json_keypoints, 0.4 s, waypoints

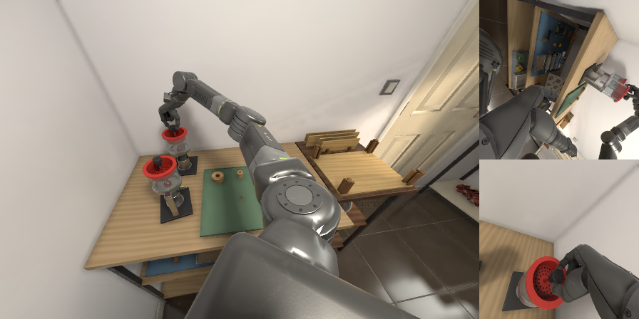R 598 -517 1120, 1 0 -100, 98 20 1, 12, tips 13 27 124, 16 65 125, 7 44 71, -10 40 64, -21 39 58. L 257 47 951, -4 -91 41, -30 41 86, 96, tips 15 12 123, 21 -106 124, 4 -106 125, -13 -107 122, -28 -104 102. Base. Head -63 41. Camera 29 -76 1481, 35 -68 -65, -89 -46 0
{"right": {"points": [597.1, -517.1, 1239.5, 582.4, -520.1, 1119.4, 613.8, -513.8, 1119.7], "thumb": [13.3, 27.2, 123.9], "index": [15.9, 64.9, 125.0], "middle": [6.6, 43.5, 71.4], "ring": [-10.1, 40.0, 63.8], "little": [-21.5, 39.4, 57.6]}, "left": {"points": [262.0, 155.8, 900.8, 239.2, 70.4, 1000.5, 274.1, 23.1, 900.5], "thumb": [15.0, 12.0, 123.1], "index": [21.1, -105.6, 124.2], "middle": [4.0, -106.2, 125.3], "ring": [-12.6, -106.9, 121.5], "little": [-28.1, -104.4, 102.2]}, "base": [0.0, 0.0, 0.000], "head": [-1.097, 0.707]}

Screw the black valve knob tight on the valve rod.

{"right": {"points": [596.1, -516.9, 1230.8, 587.2, -512.7, 1110.8, 605.3, -521.0, 1110.8], "thumb": [19.2, 55.0, 114.5], "index": [19.9, 38.0, 114.7], "middle": [6.6, 43.5, 66.9], "ring": [-10.1, 40.0, 59.3], "little": [-21.0, 39.6, 54.2]}, "left": {"points": [261.4, 156.0, 900.8, 238.7, 70.6, 1000.6, 273.6, 23.3, 900.6]}, "base": [0.0, 0.1, 0.000]}
